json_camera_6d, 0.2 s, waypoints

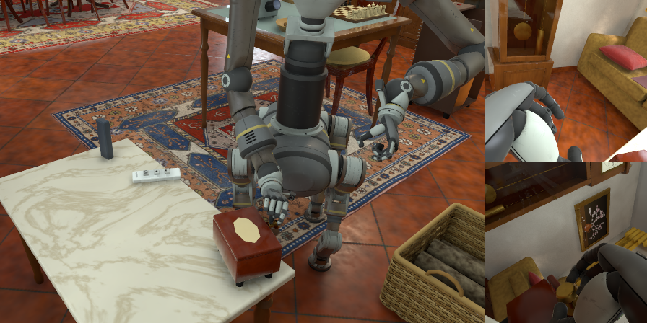R 85 170 1096, -20 90 -39, 29 -33 -90, 15, tips 14 20 90, 14 58 92, 5 36 58, -8 34 52, -18 34 47. L 294 -19 1018, -79 61 4, -42 -60 68, 23, tips 14 -15 91, 14 -64 91, 5 -37 62, -8 -34 56, -18 -32 50. Camera 819, 5 -85 -53
{"right": {"position": [0.085, 0.170, 1.096], "rotation": [0.937, 0.291, 0.193, 0.288, -0.330, -0.899], "gripper": 0.015, "thumb": [0.014, 0.020, 0.090], "index": [0.014, 0.058, 0.092], "middle": [0.005, 0.036, 0.058], "ring": [-0.008, 0.034, 0.052], "little": [-0.018, 0.034, 0.047]}, "left": {"position": [0.294, -0.019, 1.018], "rotation": [-0.439, -0.526, -0.729, -0.420, -0.597, 0.684], "gripper": 0.023, "thumb": [0.014, -0.015, 0.091], "index": [0.014, -0.064, 0.091], "middle": [0.005, -0.037, 0.062], "ring": [-0.008, -0.034, 0.056], "little": [-0.018, -0.032, 0.050]}}

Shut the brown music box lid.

{"right": {"position": [0.085, 0.170, 1.096], "rotation": [0.937, 0.291, 0.193, 0.288, -0.330, -0.899], "gripper": 0.022, "thumb": [0.013, 0.016, 0.090], "index": [0.013, 0.064, 0.091], "middle": [0.005, 0.036, 0.061], "ring": [-0.008, 0.034, 0.054], "little": [-0.018, 0.034, 0.048]}, "left": {"position": [0.294, -0.019, 1.018], "rotation": [-0.439, -0.526, -0.728, -0.420, -0.597, 0.684], "gripper": 0.023, "thumb": [0.014, -0.015, 0.091], "index": [0.014, -0.064, 0.091], "middle": [0.005, -0.037, 0.061], "ring": [-0.008, -0.034, 0.056], "little": [-0.017, -0.032, 0.049]}}
